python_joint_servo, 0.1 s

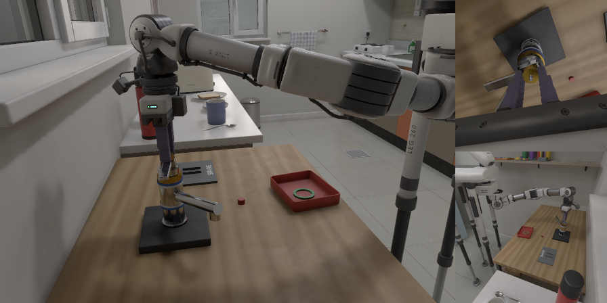R joints -16 101 80 63 84 104 163, 845 -179 176, 0 0 -100, -52 -85 0, 22. Torso joints 614. Base. Camera 1010 450 413, -40 -85 -35, -89 44 -5
arm.servo_j([-0.271, 1.766, 1.400, 1.095, 1.471, 1.809, 2.840])
arm.gripper.move(0.022)
torso.move(0.614)
base.move(0.000, 0.000, 0.000)

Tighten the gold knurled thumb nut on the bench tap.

arm.servo_j([-0.271, 1.766, 1.400, 1.095, 1.471, 1.809, 2.835])
arm.gripper.move(0.034)
